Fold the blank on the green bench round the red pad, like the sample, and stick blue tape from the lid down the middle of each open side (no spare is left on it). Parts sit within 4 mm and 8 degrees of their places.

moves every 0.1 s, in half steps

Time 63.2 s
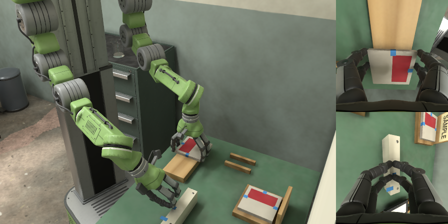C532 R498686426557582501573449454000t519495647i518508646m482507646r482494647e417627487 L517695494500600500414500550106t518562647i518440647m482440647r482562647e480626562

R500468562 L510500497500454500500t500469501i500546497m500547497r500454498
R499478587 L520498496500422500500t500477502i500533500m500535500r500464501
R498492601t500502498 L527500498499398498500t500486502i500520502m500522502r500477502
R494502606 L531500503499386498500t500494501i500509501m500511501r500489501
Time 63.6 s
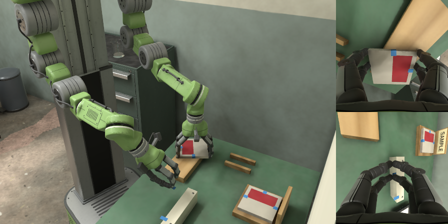C532 R498682445557582500573449455000t519495646i518508646m482507646r482495647e412631500 L521696493500600501400500492104t518563647i518442648m482442647r482563647e482624559

R490504604 L530498508500386500500t500496500i500505501m500507501r500492501
R489506603 L530500511500392500500t500496501i500504501m500505501r500494502
R489508603 L523500515499402498500t500498501i500503501m500504501r500497501
R490508604 L513500515499424498500t500499501i500502501m500503501r500498501
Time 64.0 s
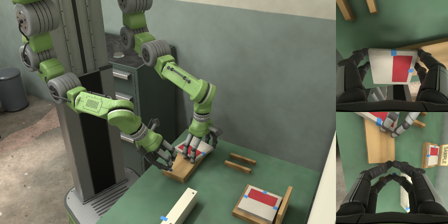C532 R496683466557582500573449455000t519495646i518508646m482507646r482495647e403635515 L527695495500600500433500426107t518564647i518441648m482441647r482563647e485620559

R492506606 L506500513500448500500t500497501i500505501m500506501r500495501e503500503
R499508605m500497498r500506497 L502502509502472499500t500493501i500511501m500513501r500490501e503504500
R506510601 Lt500487501i500520501m500521501r500481502e502502499
R518510597 Lt500485502i500522501m500524501r500477502
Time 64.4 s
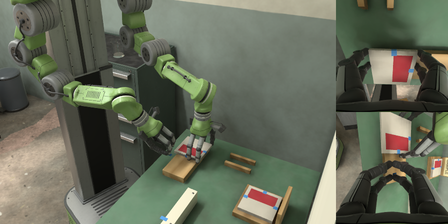C532 R496685488557582500573449455000t519495646i518508646m482508646r482495647e394637525 L528695497500600500448500415104t518563647i518443648m482442647r482563647e485620559

R527512595 Lt500486501i500519501m500520501r500479502
R532514585 Lt500489501i500515501m500516501r500483502
R534514576r500505498 Lt500491501i500511501m500513501r500486502
R532512564 Lt500494501i500508501m500510501r500490502
